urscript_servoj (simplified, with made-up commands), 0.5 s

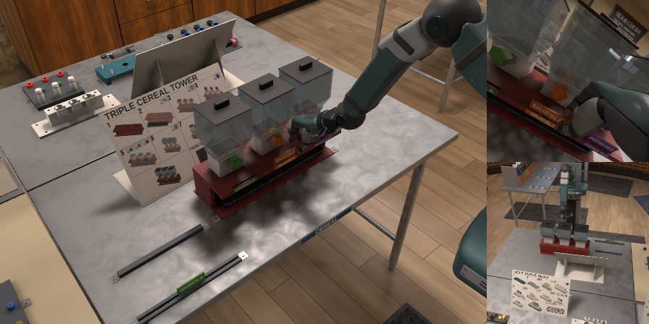R joints -2 51 103 -22 13, 685 40 950, 19 14 -97, 97 -15 17, 5, tips 16 32 124, 16 61 126, 7 43 72. Torso joints 763. Base. Camera -35 798 1811, 59 -46 -66, -64 -77 -4
servoj([-0.0282, 0.8939, 1.8043, -0.3874, 0.2217])
rq_move(241)
set_thumb([0.016, 0.032, 0.124])
set_index([0.016, 0.061, 0.126])
set_middle([0.007, 0.043, 0.072])
set_torso([0.763])
set_base([0.000, 0.000, 0.0000])

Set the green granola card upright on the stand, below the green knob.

servoj([-0.0315, 0.8113, 1.9186, -0.4173, 0.2238])
set_index([0.016, 0.062, 0.126])
set_middle([0.006, 0.043, 0.074])
